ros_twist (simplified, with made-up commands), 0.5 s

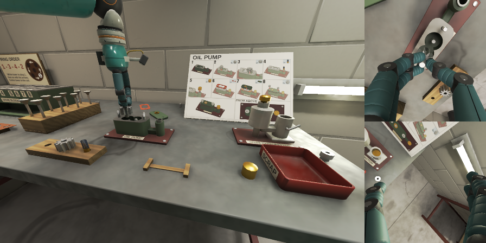R 475 -409 1133, 53 -20 -82, 52 -70 50, 126, tips 0 -75 146, 12 74 147, -12 74 147. L 567 170 930, 4 1 -100, -96 -29 -4, 0, tips 0 9 145, 12 -8 147, -12 -9 147. Base. Camera 198 -2 1021, 92 -1 -39, -2 -100 0

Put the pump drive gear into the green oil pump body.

right_twist: {linear: {x: 0.000, y: 0.000, z: 0.000}, angular: {x: 0.00, y: 0.00, z: 0.00}}
right_gripper: {position: 0.126}
right_thumb: {thumb_x: 0.000, thumb_y: 0.000, thumb_z: 0.000}
right_index: {index_x: 0.000, index_y: 0.000, index_z: 0.000}
right_middle: {middle_x: 0.000, middle_y: 0.000, middle_z: 0.000}
left_twist: {linear: {x: -0.007, y: -0.001, z: -0.035}, angular: {x: 0.00, y: -0.07, z: 0.00}}
left_gripper: {position: 0.000}
left_thumb: {thumb_x: 0.000, thumb_y: 0.000, thumb_z: 0.000}
left_index: {index_x: 0.000, index_y: 0.000, index_z: 0.000}
left_middle: {middle_x: 0.000, middle_y: 0.000, middle_z: 0.000}
cmd_vel: {linear: {x: 0.000, y: 0.000}, angular: {z: 0.000}}
